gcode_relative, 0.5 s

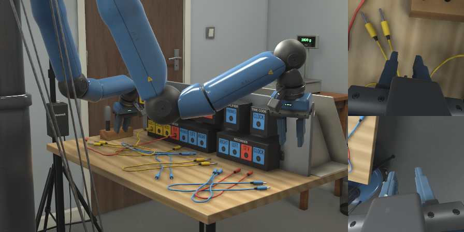R 464 -459 212, 23 12 -97, 48 -88 0, 34. L 478 467 72, -2 42 -91, 100 5 1, 30. Base. Camera -463 -1266 500, 56 81 -19, 82 -57 0

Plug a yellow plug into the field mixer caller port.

T2 G91 G1 X-33.4 Y25.5 Z-3.9 A-0.4 B0.3 C19.4 S30.1
